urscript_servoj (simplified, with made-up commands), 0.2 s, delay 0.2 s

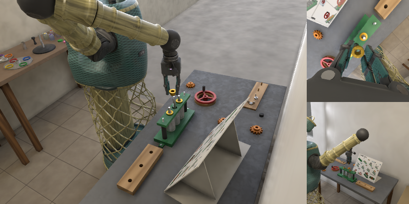R joints 152 44 29 134 -64 -59 -53, 522 -230 253, 0 -1 -100, -92 -38 0, 30. Torso joints 645. Base. Camera 982 -1028 862, -47 65 -59, 85 52 -10
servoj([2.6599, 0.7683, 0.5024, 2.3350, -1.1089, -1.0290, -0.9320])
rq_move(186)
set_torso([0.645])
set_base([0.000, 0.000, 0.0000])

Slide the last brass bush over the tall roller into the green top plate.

servoj([2.6287, 0.7128, 0.5011, 2.3595, -1.1243, -0.9511, -0.7709])
rq_move(255)
set_base([0.000, 0.000, 0.0001])
